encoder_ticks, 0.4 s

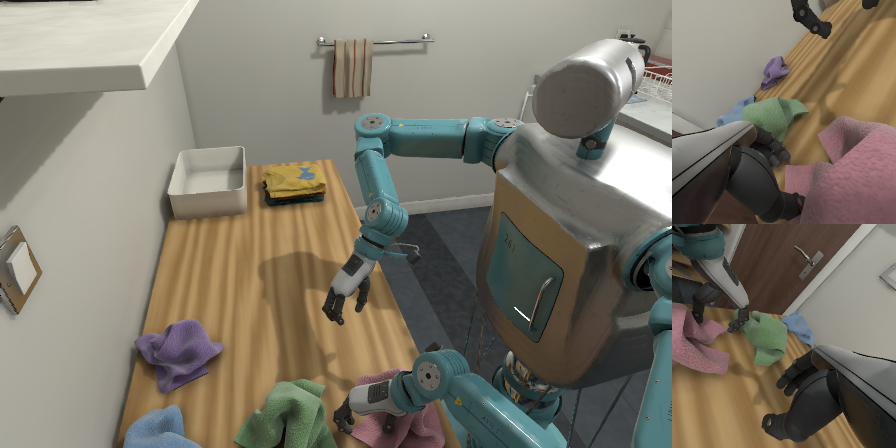R joints 94 36 -103 120 43 -63 72, 472 -71 113, 0 0 -100, 91 42 0, 37, tips 15 21 124, 21 73 125, 4 73 126. L joints 58 44 -75 114 30 -64 54, 483 133 29, -1 0 -100, -94 34 0, 52, tips 15 -14 124, 22 -80 126, 4 -82 125. Torso joints 276. Base. Camera 637 539 772, -18 -81 -56, -98 21 0
3122,2463,879,3414,2540,1331,2870,37,15,21,124,21,73,125,4,73,126,2711,2547,1194,3345,2385,1317,2660,52,15,-14,124,22,-80,126,4,-82,125,276,0,0,2048

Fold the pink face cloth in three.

3121,2463,878,3414,2540,1331,2870,37,15,21,124,21,73,125,4,72,126,2727,2550,1205,3361,2407,1296,2656,58,15,-11,124,21,-84,125,4,-84,125,276,0,0,2048
